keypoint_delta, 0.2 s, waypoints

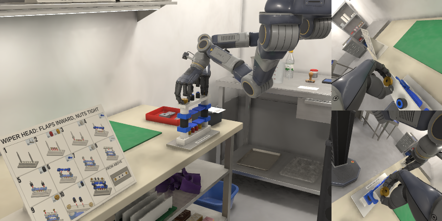R 178 420 1765, -1 100 0, -18 0 -98, 24, tips 14 26 125, 24 66 125, 6 65 125, -10 40 66, -22 39 60. L 79 421 1616, 0 100 -1, 75 0 66, 24, tips 15 -26 125, 24 -64 126, 6 -66 126, -10 -40 66, -21 -39 59. Base. Camera 1509, 0 28 96, 100 0 0

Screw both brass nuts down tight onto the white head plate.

R500501500499500485502500514t501508498i500498499m500497499r500500499l501501498 L500501500491499491511500512t500494499i499502499m500504498r500500500l500500499
